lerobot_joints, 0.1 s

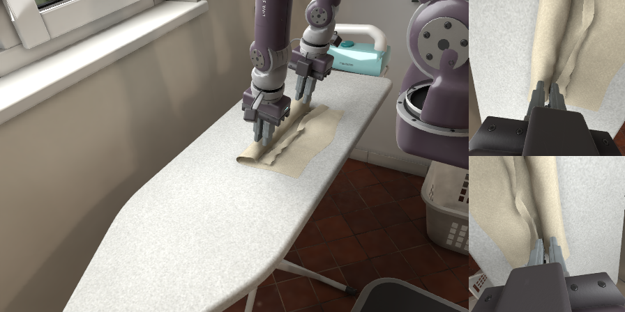R joints -16 31 39 96 1 2 -76, 435 -85 944, 20 6 -98, 98 1 20, 12. L joints -13 38 31 101 -1 -2 -75, 438 103 930, 20 -5 -98, -98 -2 -20, 12. Torso joints 834. Base. Camera -9 702 1445, 54 -59 -60, -79 -60 -12
{"right_j1.pos": -15.5, "right_j2.pos": 30.9, "right_j3.pos": 38.7, "right_j4.pos": 96.2, "right_j5.pos": 0.8, "right_j6.pos": 2.1, "right_j7.pos": -76.1, "right_grip.pos": 13, "left_j1.pos": -12.9, "left_j2.pos": 37.7, "left_j3.pos": 30.9, "left_j4.pos": 101.0, "left_j5.pos": -0.7, "left_j6.pos": -1.5, "left_j7.pos": -75.5, "left_grip.pos": 13, "t1.pos": 834.4, "forward.pos": 0.0, "left.pos": 0.0, "turn_left.pos": 0.0}

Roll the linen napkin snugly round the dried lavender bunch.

{"right_j1.pos": -14.7, "right_j2.pos": 34.4, "right_j3.pos": 36.6, "right_j4.pos": 91.4, "right_j5.pos": -0.8, "right_j6.pos": 5.2, "right_j7.pos": -75.3, "right_grip.pos": 13, "left_j1.pos": -12.2, "left_j2.pos": 40.2, "left_j3.pos": 29.4, "left_j4.pos": 97.5, "left_j5.pos": -2.1, "left_j6.pos": 0.9, "left_j7.pos": -74.9, "left_grip.pos": 13, "t1.pos": 834.7, "forward.pos": 0.1, "left.pos": -0.2, "turn_left.pos": 0.0}
